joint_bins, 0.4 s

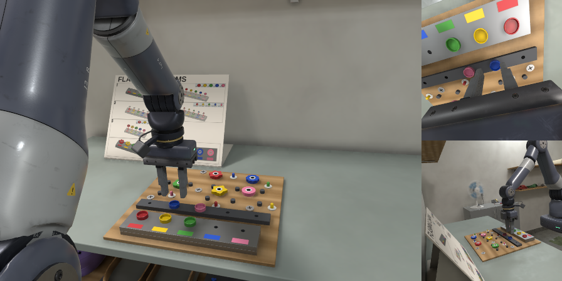R joints -5 40 91 0 49 5, 503 39 65, 0 0 -100, -1 100 0, 35. Torso joints 498. Base. Camera -50 -216 417, 90 26 -36, 26 -96 -5

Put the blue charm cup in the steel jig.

126 131 124 128 129 130 81 128 128 128 128
